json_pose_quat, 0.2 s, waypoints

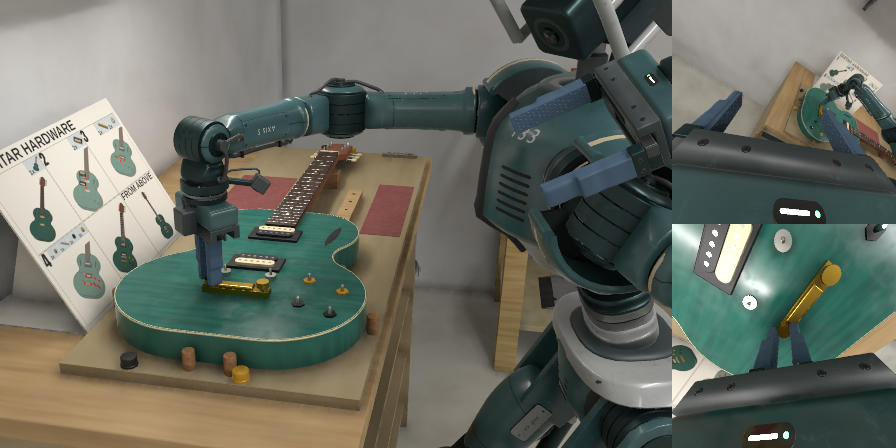R 554 -18 101, 0 0 -100, -61 79 0, 17. L 180 348 411, 89 -7 -46, 5 -97 24, 110. Base. Camera 357 994 616, 1 -92 -39, -100 -1 1
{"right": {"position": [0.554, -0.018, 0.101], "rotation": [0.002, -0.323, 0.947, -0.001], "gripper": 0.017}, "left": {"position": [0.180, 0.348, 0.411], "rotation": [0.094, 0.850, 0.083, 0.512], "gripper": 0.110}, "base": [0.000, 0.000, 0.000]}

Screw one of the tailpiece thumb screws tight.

{"right": {"rotation": [0.002, -0.302, 0.953, -0.001], "gripper": 0.000}}
